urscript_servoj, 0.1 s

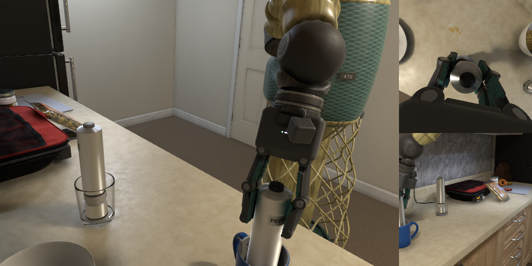R joints 133 12 -4 84 -22 -30 33, 920 -415 170, 31 -17 -94, -47 -89 1, 46. Torso joints 720. Camera 1273 -526 434, -93 1 -38, -1 100 5
servoj([2.3213, 0.2013, -0.0639, 1.4632, -0.3916, -0.5245, 0.5847])
rq_move(150)
set_torso([0.720])

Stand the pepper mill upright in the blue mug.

servoj([2.3175, 0.2087, -0.0588, 1.4621, -0.3890, -0.5218, 0.5811])
rq_move(59)
